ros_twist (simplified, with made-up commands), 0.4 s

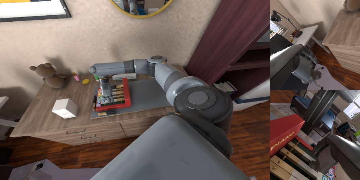R 506 -151 80, -3 2 -100, -90 44 3, 17, tips 16 30 123, 25 63 125, 6 64 125, -14 42 56. L 439 454 176, 2 -1 -100, -90 -43 -1, 23, tips 17 -27 124, 25 -67 125, 6 -67 125, -14 -68 121. Base. Head -38 52. Camera 110 -81 648, 49 -36 -79, -61 -79 -2

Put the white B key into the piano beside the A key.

right_twist: {linear: {x: -0.041, y: -0.070, z: 0.144}, angular: {x: 0.01, y: 0.00, z: -0.48}}
right_gripper: {position: 0.022}
right_thumb: {thumb_x: 0.003, thumb_y: -0.004, thumb_z: 0.002}
right_index: {index_x: 0.000, index_y: 0.010, index_z: 0.000}
right_middle: {middle_x: 0.000, middle_y: 0.007, middle_z: 0.000}
right_ring: {ring_x: 0.000, ring_y: -0.006, ring_z: 0.022}
left_twist: {linear: {x: 0.000, y: 0.000, z: 0.000}, angular: {x: 0.00, y: 0.00, z: 0.00}}
left_gripper: {position: 0.023}
left_thumb: {thumb_x: 0.000, thumb_y: 0.000, thumb_z: 0.000}
left_index: {index_x: 0.000, index_y: 0.000, index_z: 0.000}
left_middle: {middle_x: 0.000, middle_y: 0.000, middle_z: 0.000}
left_ring: {ring_x: 0.000, ring_y: 0.000, ring_z: 0.000}
cmd_vel: {linear: {x: 0.000, y: 0.000}, angular: {z: 0.000}}
head: {pan: 0.00, tilt: 0.00}
